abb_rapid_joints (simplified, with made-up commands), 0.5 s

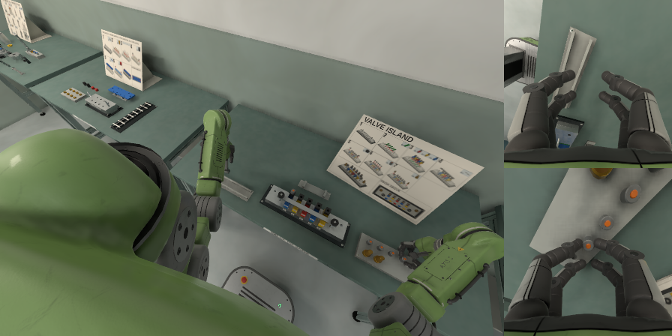R joints 26 3 40 58 136 125 69, 492 -397 35, 0 0 -100, 76 65 0, 14, tips 18 -14 147, 18 16 147, -18 12 146, -18 -11 146. L joints 28 -10 59 61 125 141 -62, 454 393 101, 0 0 -100, 93 36 0, 38, tips 18 27 147, 18 -27 147, -18 -27 147, -18 27 147. Torso joints 798. Base. Camera 95 37 783, 49 30 -82, 52 -86 0
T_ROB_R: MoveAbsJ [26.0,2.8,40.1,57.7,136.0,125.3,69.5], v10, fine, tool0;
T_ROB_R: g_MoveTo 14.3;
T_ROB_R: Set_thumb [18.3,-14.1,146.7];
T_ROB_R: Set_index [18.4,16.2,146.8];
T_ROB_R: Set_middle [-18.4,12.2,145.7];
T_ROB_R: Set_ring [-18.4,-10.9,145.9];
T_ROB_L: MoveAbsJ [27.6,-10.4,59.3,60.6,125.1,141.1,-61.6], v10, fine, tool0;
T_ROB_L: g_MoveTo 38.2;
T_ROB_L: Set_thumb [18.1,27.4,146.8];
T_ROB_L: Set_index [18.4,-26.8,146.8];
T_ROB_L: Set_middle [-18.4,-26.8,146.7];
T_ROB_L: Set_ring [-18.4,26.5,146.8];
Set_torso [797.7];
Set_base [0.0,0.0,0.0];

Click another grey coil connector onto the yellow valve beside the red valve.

T_ROB_R: MoveAbsJ [25.7,1.9,42.9,58.1,133.6,129.1,67.4], v40, fine, tool0;
T_ROB_R: g_MoveTo 0.0;
T_ROB_R: Set_thumb [18.3,-8.1,144.8];
T_ROB_R: Set_index [18.4,9.3,144.7];
T_ROB_R: Set_middle [-18.4,8.8,144.0];
T_ROB_R: Set_ring [-18.4,-7.4,144.0];
T_ROB_L: Set_index [18.4,-26.7,146.9];
T_ROB_L: Set_middle [-18.4,-26.9,146.6];
T_ROB_L: Set_ring [-18.4,26.3,146.5];
